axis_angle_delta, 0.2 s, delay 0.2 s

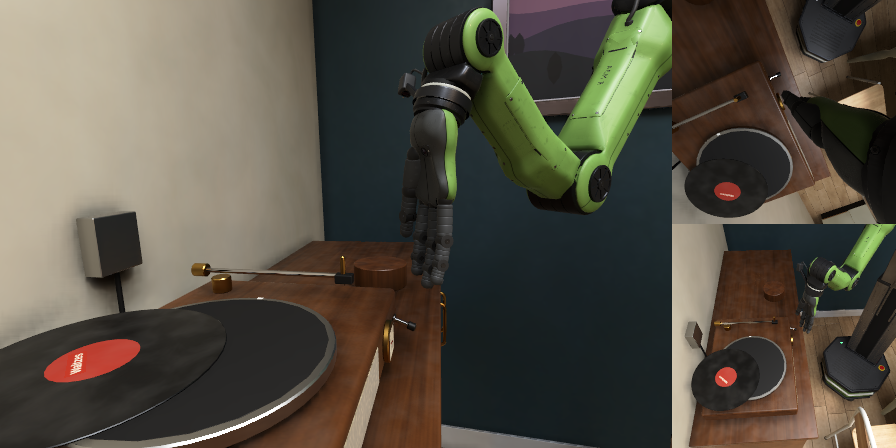R 615 -218 1112, 85 -18 -49, -47 16 -87, 29, tips 55 104 75, 26 142 99, 5 153 102, -18 144 98. Camera 846 125 1172, -47 -87 -16, -87 48 -5

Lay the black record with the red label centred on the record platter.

position: 1.8 -0.2 -1.6; rotation: 0.45 -0.17 -0.87 28.3; gripper: 2.9; thumb: 0.1 0.0 0.0; index: 0.0 0.1 -0.1; middle: 0.0 0.0 0.0; ring: 0.0 0.0 0.0
